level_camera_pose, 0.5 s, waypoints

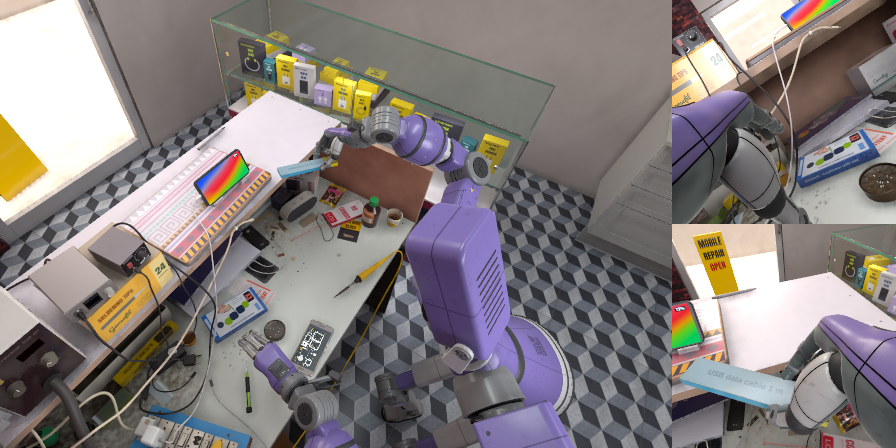R -7 735 792, -51 81 -30, -43 7 90, 15, tips 15 26 124, 15 68 125, 6 44 63, -10 43 56. L -127 959 342, -40 81 42, 61 58 -54, 96, tips 15 12 123, 22 -105 125, 4 -106 126, -13 -107 121. Camera 1087, 4 79 62, 100 -5 0
R498684448449581470457507590015t500500500i500500500m500500500r500500500 L468740335460581542561558446096t500500500i500500500m500500500r500500500

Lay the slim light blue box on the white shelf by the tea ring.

R485681485444581482476505597000t502523493i503477493 L468740335460582542561558446096t500501500i500499500
